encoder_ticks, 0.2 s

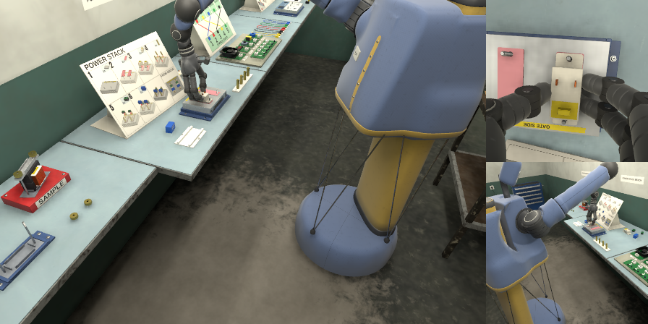R joints 117 21 -125 92 -70 36 91, 777 -114 900, -22 1 -97, 42 90 -9, 30, tips 0 -28 176, 15 25 178, -15 25 178. Torso joints 561. Base. Camera 753 1184 1579, -10 -77 -63, -99 11 3
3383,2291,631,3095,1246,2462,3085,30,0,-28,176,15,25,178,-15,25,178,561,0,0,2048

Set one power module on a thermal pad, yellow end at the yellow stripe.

3384,2292,631,3096,1245,2462,3085,35,0,-31,176,15,27,178,-15,28,178,560,0,0,2048
